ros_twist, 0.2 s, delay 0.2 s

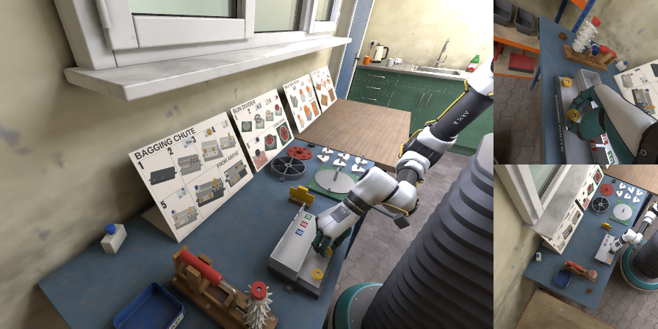R 346 -332 48, 0 1 -100, 93 -38 0, 19, tips 17 32 124, 25 65 125, 7 66 125, -10 43 55, -22 42 51. Base. Camera 798 -218 586, -59 -59 -55, -73 69 4

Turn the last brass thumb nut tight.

twist: {linear: {x: 0.000, y: 0.000, z: 0.000}, angular: {x: -0.01, y: 0.01, z: 0.60}}
gripper: {position: 0.021}
thumb: {thumb_x: 0.004, thumb_y: -0.077, thumb_z: 0.020}
index: {index_x: 0.010, index_y: 0.050, index_z: 0.010}
middle: {middle_x: 0.003, middle_y: 0.045, middle_z: 0.011}
ring: {ring_x: 0.000, ring_y: -0.006, ring_z: 0.001}
little: {little_x: 0.000, little_y: 0.000, little_z: 0.000}
cmd_vel: {linear: {x: 0.000, y: 0.000}, angular: {z: 0.00}}
